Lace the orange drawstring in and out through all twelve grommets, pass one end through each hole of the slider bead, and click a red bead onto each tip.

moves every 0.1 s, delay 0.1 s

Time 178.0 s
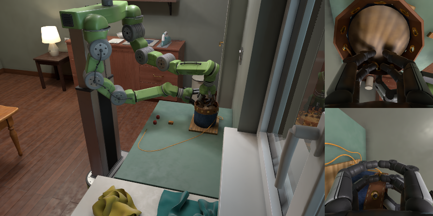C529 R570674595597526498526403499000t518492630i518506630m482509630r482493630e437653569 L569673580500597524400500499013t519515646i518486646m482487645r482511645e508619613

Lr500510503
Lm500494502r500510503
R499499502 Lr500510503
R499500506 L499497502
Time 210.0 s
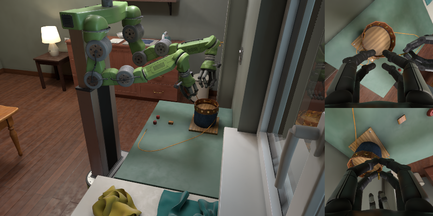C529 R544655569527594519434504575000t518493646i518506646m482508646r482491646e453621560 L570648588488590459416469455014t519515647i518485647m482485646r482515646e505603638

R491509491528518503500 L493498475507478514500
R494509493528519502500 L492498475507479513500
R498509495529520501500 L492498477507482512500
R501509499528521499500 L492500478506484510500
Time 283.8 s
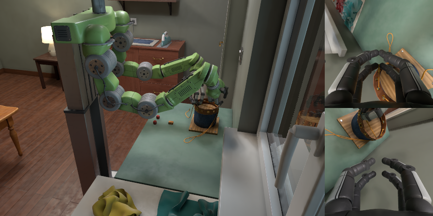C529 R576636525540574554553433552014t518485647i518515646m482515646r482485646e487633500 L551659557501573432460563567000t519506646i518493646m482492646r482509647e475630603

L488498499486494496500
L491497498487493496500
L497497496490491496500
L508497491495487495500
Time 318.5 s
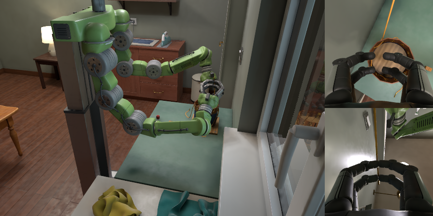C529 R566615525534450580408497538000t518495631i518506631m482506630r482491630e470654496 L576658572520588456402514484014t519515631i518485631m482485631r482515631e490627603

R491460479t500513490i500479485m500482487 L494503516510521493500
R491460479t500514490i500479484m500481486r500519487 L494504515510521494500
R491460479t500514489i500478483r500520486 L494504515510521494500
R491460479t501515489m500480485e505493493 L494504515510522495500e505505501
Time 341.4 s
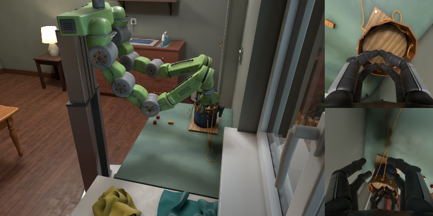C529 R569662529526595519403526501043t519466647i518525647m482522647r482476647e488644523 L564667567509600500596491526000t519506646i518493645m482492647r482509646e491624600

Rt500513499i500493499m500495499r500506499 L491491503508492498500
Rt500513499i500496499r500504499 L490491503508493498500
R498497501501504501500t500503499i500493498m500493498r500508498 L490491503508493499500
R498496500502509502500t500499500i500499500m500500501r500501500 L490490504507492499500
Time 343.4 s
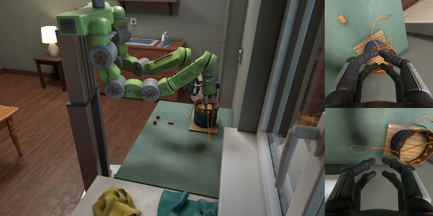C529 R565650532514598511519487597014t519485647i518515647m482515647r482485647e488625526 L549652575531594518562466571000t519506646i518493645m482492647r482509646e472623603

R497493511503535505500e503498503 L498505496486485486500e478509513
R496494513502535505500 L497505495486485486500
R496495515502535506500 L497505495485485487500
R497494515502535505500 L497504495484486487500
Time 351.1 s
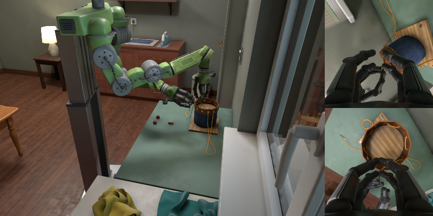C529 R559657571498600499553500415000t519495647i518506648m482509648r482492648e489608546 L544660558587536466487583555014t519515647i518485647m482485647r482515646e432649631

L512492480473498506500
L510493483476499505500
L507494487481499503500
L504496490486499502500
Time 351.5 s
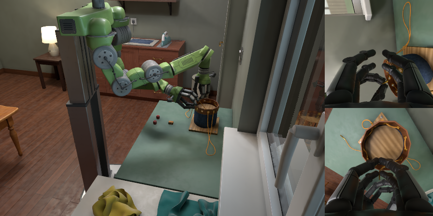C529 R560657571498600499553500415000t519495647i518506648m482509648r482492648e489608546 L549657550586529457478595521014t519515647i518485647m482485647r482515646e436650627

L502498495492500501500
hold
hold
hold
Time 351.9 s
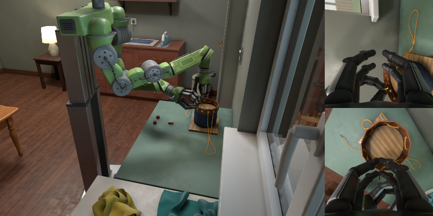C529 R560657571498600499553500415000t519495647i518506648m482509648r482492648e489608546 L550656549585526455477597512014t519515647i518485647m482485647r482515646e438651626

Lt500502501i500499501m500499501r500501501
L499499499t500512504i500489504m500488504r500511504
Lt500529505i500468505m500468505r500531506
Lt500546501i500452501m500452501r500548501
Lt500543497i500453496m500453496r500547496
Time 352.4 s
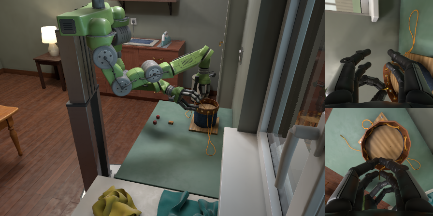C529 R560657571498600499553500415000t519495647i518506648m482509648r482492648e489608546 L550656548585526455477597512053t519535652i518466652m482465652r482535652e438651626

Lt500528495
Lt500516496
hold
hold
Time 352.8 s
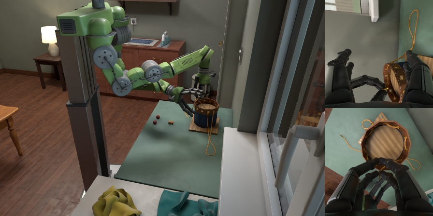C529 R560657571498600499553500415000t519495647i518506648m482509648r482492648e489608546 L550656548585526455477597512126t519573647i518427647m482427647r482573647e438651626

Lt499500500
Lt500499500
Lt500498500r500499500
R500499500500499501500 Lt500493500i500506500m500506500r500494500
R501500499499496501500 Lt500488500i500511500m500511500r500489500
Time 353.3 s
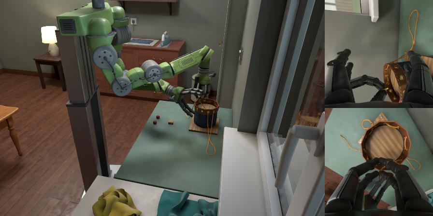C529 R560657571498600499553500415000t519495647i518506648m482509648r482492648e489608546 L550656548585526455477597512126t518574647i518427647m482426647r482573647e438651626

R502500499498495501500 Lt500488500i500511500m500511500r500489500
R501501499498494501500 Lt500491500i500510500m500510500r500489500
R503500499498493501500 Lt500494500i500511500m500510500r500489500
R503501498497491502500 Lt500495500i500511500m500510500r500489500
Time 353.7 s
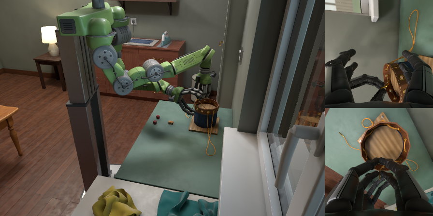C529 R561657571496600496558499419000t519495647i518506648m482509648r482492648e491607547 L550656548585526455477597512105t518560647i518439647m482439647r482560647e438651626

R505501498497490503500 Lt500495500i500510500m500510500r500489500
R505502498496489503500 Lt500494500i500511499m500510500r500489498
R506501498496489503500 Lt500493500i500511494m500511496r500489493
R505501498496489503500 Lt500492500i500511490m500511492r500488488
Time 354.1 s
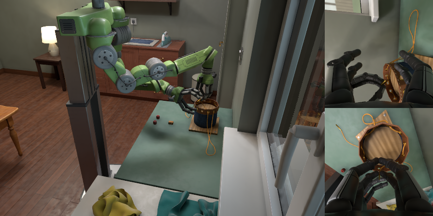C529 R563658570493599491569498427000t519495647i518506648m482509648r482492648e495606549 L550656548585526455477597512085t518554647i518452647m482451647r482547647e438651626

R505501498497489503500 Lt500491498i500512485m500512486r500488486
R505502498497489503500 Lt500491494i500511489m500511487r500489490
R505502497497490503500 Lt500491491i500510493m500510491r500490495
R503503497497491503500 Lt500491488i500510498m500510496r500491498
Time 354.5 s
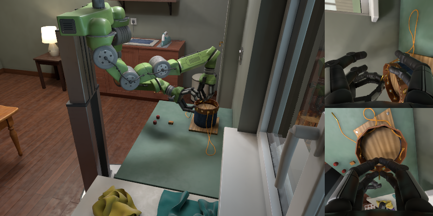C529 R565659569490598485579499439000t519495647i518506648m482509648r482492648e499604551 L550656548585526455477597512058t518542645i518469633m482467634r482531632e438651626

R502505498498493502500 Lt500489489i500511499m500510499r500488499
R501506499499495501500 Lt500491493i500511500m500512500r500490500
R501508499499496501500 Lt500492497i500505500m500505500r500495500
R500508499499497501500 Lt500493499i500504500m500505500r500496500
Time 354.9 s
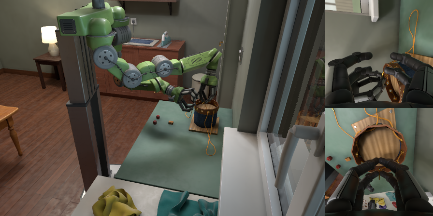C529 R567662568488597481585500448000t519495647i518506648m482509648r482492648e502604553 L550656548585526455477597512033t518529631i518481630m482479631r482519630e438651626

R499509498 L500504497500500501500t500490500m500503500r500498500
R499510498 L502511492501500502500t500499500m500502500
R499511498 L505519487t500498499i500506498m500505498r500495498
R498510499 L508526482t500498500i500501500m500501500r500499500
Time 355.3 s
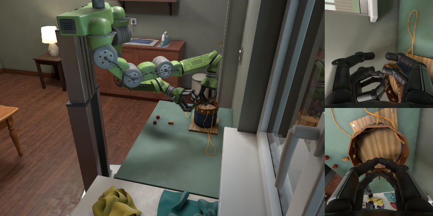C529 R567665568488597479587501450000t519495647i518506648m482509648r482492648e503606553 L551658547585527455476596512020t518520631i518484630m482484631r482515630e439651625

R498509499 L508527486500500499500t500494500r500501500
R498509499e500513500 L508524495499500498500t500498500i500501500m500501500r500499500e505503495
R498508499 L506519504t500497498i500504498m500505498r500496498
R498507499 L505514508t500499500i500501500m500501500r500499500
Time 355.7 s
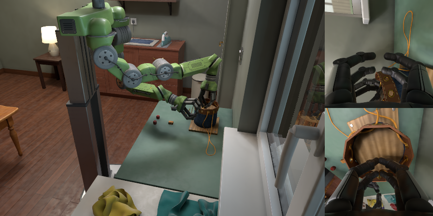C529 R567670567487597479587501450000t519495647i518506648m482509648r482492648e502609553 L554669542585526455477596512015t518517630i518486630m482485630r482514630e443653621

R499504500 L503508508t500498501i500498501m500498501r500502501
R499502500 L501504504
R499500499 L500501501
R498500499
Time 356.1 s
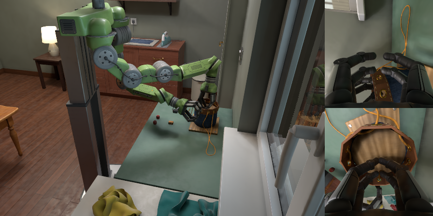C529 R567672567488597479587501450000t519495647i518506648m482509648r482492648e502611553 L556673545585526455477597512013t518515631i518486630m482486630r482514630e443653622

Li500499500r500501500
L499499500
hold
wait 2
R497500497500499500500
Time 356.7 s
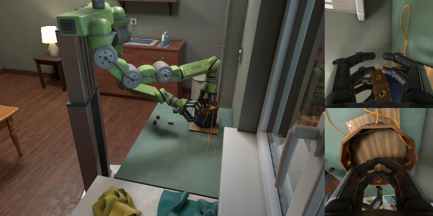C529 R567672567488597479587500450000t519495647i518506648m482509648r482492648e502612553 L556673545585526455477597512014t518515631i518485630m482485631r482515630e443654622

R495500494499499499500 L500500500
R494500492 L501501504
R494500492 L503501509
R494500492 L504501511
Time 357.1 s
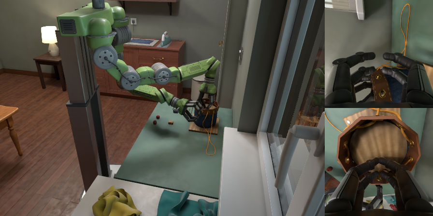C529 R566673565489597479587499451000t519495647i518506648m482509648r482492648e500614552 L557674546585526455477597512014t518515631i518485630m482485631r482515630e443653622

R495500492 L504500510
R496500495
L501499502500500500500
hold
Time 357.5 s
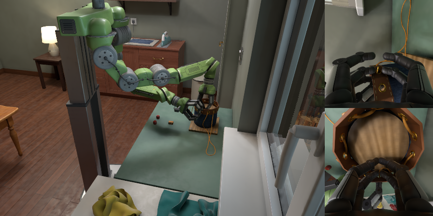C529 R564673563489597479587499451000t519495647i518506648m482509648r482493648e498615550 L558674550585526455477597512014t518515631i518485630m482485631r482515630e442653623

R498500498 L499499499
hold
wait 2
L498500498
hold
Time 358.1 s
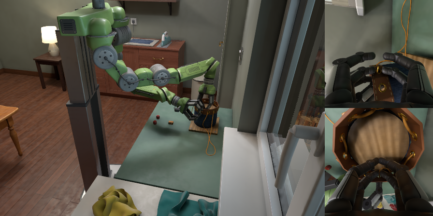C529 R564673563489597478587499451000t519495647i518506648m482509648r482492648e498615550 L559674550585526455477597511014t518515631i518485630m482485631r482515630e442653623

hold
hold
L499499499t500496500i500504500m500504500r500496500
Lt500494500i500505500m500505500r500495500
Lm500505500
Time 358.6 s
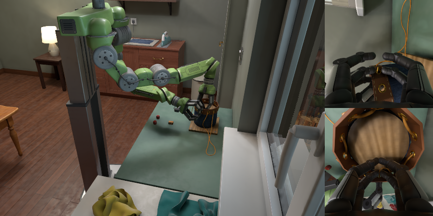C529 R564673563489597478587499451000t519495647i518506648m482509648r482492648e498615550 L558674549585526455477597511013t518514631i518486630m482486631r482514630e442653623

Lt500496500i500505500m500505500r500495500
Lt500496500i500505500m500505500r500495500
Li500505500m500505500r500495500
Lt500496500i500504500m500501500r500498500
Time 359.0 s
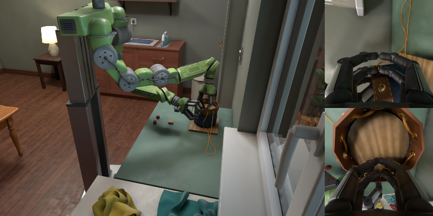C529 R564673563489597478587499451000t519495647i518506648m482509648r482492648e498615550 L558674549585526455477597511000t518508631i518492631m482492631r482508631e442653623

Lt500500498i500502498m500503497r500497497
Lt500500498r500497497
hold
hold
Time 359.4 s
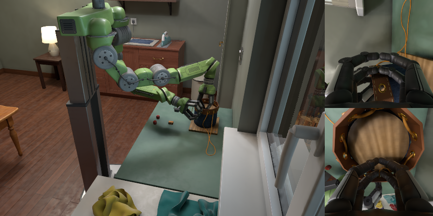C529 R564673563489597479587499451000t519495647i518506648m482509648r482492648e498615550 L558674549585526455477597511000t518507630i518494630m482492631r482508630e442653623

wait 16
Ri500484492
Rt500506496i500490494m500488494r500512494
Rt500497498i500501497m500498497r500501497
Rt500491500i500508499m500505499r500494499
R498500498t500491500i500509500m500507499r500492499
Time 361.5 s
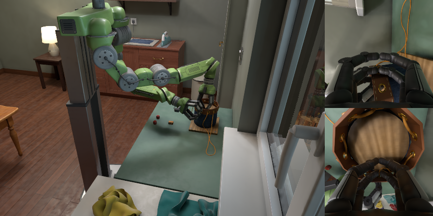C529 R564673563489597478587499451000t519494646i518506647m482509647r482492647e498615550 L558674549585526455477597511000t518507630i518494630m482492630r482508630e442653622

Rm500508500r500491500
Rm500508500r500491500
Rm500509501r500490501
Rm500509502r500489502
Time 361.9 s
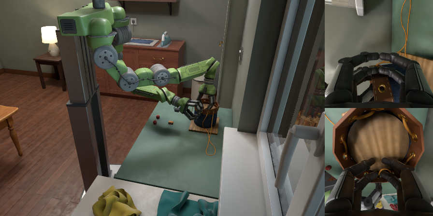C529 R564673563489597478587499451013t519485646i518514647m482510645r482491645e499615550 L559674549585526455477597511000t518507630i518494630m482492630r482508630e442653623

Rm500510502r500488503 Lm500504499
Rm500510503r500488504
Rm500510503r500487504
Rm500510503 L498499498
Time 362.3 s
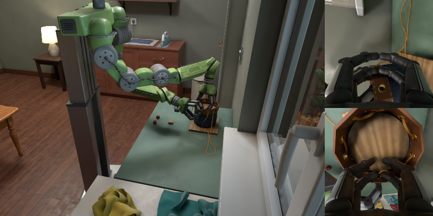C529 R565673563489597478587499451014t519485646i518515647m482512645r482489645e499615550 L559674549585526455477597511000t518507630i518494630m482492630r482508630e442653623

R497499497m500510503r500487503 L497499495
R497498497m500510503r500487503 L495499491
R498495498r500487503 L493499489
R499492498m500509502r500487503 L492499488
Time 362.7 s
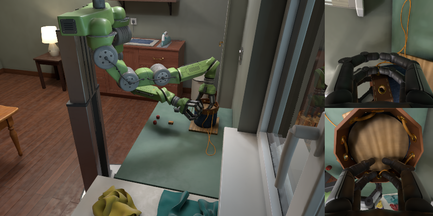C529 R565673564488597478587499451014t519485646i518515647m482515647r482487646e499615550 L558674548585526455477597511000t518507630i518494630m482493631r482508630e442653622

R499489499 L491499489499503501500
R498487500 L490499490498506501500
R499486501m500502500r500496500 L488499490497510502500
R501484502501500500500m500496499r500499500 L485497490496513503500
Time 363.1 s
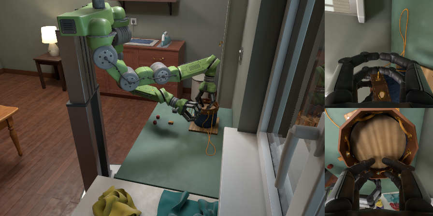C529 R565669564489597478587499451014t519485646i518515647m482522649r482477649e499612551 L555674544583526451476597511000t518507630i518494630m482493631r482508630e442653622

R502483500502501499500m500493498r500503499 L481495489495513503500
R503481497503501498500m500493498r500508498 L478495486496512502500
R503482494503501498500r500509498 L476495483497510501500
R503482491504502497500 L476494481498508501500
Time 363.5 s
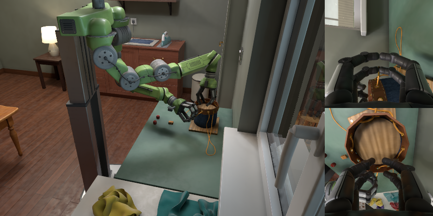C529 R566663564489597480587499450014t519485646i518515647m482518647r482477648e500608550 L549673540574526438474596510000t518507630i518494630m482493631r482508630e440651624

R499484483506504495500m500499500 L476495480498505501500
R493487475509505493500 L477496480499503501500
R488489471511506492500 L477497479
R485490471511506492500 L478497478
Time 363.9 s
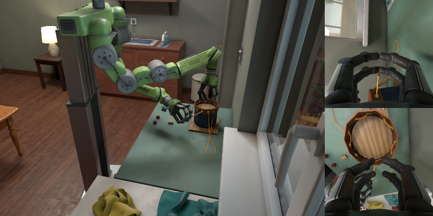C529 R566656558496599489584498446014t519485646i518515647m482515646r482484647e495609544 L539671531567525430474596509000t518507630i518494630m482493631r482508630e438650625

R480494473509505494500 L478498479
R475498475508504495500 L479497479
R472501478508504496500 L479496480
R472502479507503496500 L478497480
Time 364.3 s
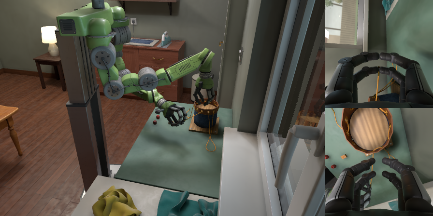C529 R559654547506600503580497440014t519485646i518515647m482515647r482485646e483615534 L530670523567525430474596510000t518507630i518494630m482493631r482508630e438649625

R471503480506503497500 L478497480
R471504481506503497500 L478497479
R474506484505503498500 L479496480
R477507487504502499500e486504496 L482498483501500499500e503510493
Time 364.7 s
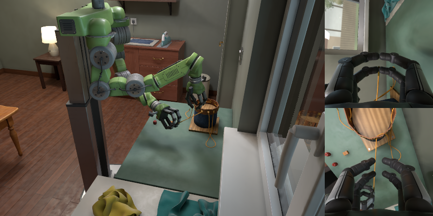C529 R549654540512599512577498436014t519485646i518515647m482515647r482485646e468621528 L523669515567525430474596509000t518507630i518494630m482493631r482508630e439651624

R480508490503501499500 L496502497507500495500
R483508492503501499500 L512507512513499490500
R489509495502501499500 L526511526517497485500
R495510499 L530513531518497483500
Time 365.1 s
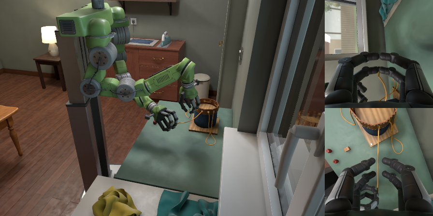C529 R540657534516597518575500434014t519485646i518515647m482515647r482485646e458625526 L520670512569527433480596518000t518507630i518494630m482493631r482508630e440653622

R498510501 L526511527515497485500
R499510502 L519507520511498489500
L510503510
R499502501 L503501504502499498500
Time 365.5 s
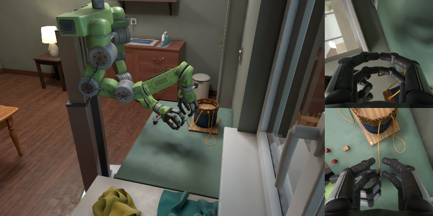C529 R539661534516597518575500434014t519485646i518515647m482515647r482485646e457627526 L530674522576525440498593536000t518507630i518494629m482493631r482508630e439654623

L499500501
hold
hold
hold
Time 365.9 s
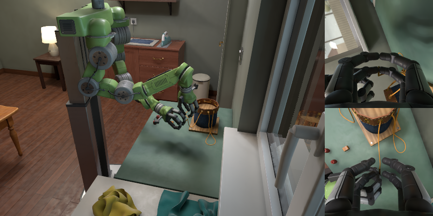C529 R539662534516597518575500434014t519485646i518515647m482515647r482485646e456628526 L532675524578525442500592539000t518507630i518494629m482493631r482508630e439654623

hold
hold
L499499501
R500500501 L499499502
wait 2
R499499501
hold
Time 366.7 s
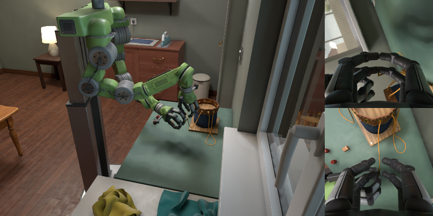C529 R539663534516597518575500434014t519485646i518515647m482515647r482485646e457628526 L532675524578525442500592539000t518507630i518494630m482493631r482508630e439654624

R499500501
R500504501498501502500
R501509502497501503500
R501511503497501503500e507507502 Le500499500
R501510502498501502500e504509501
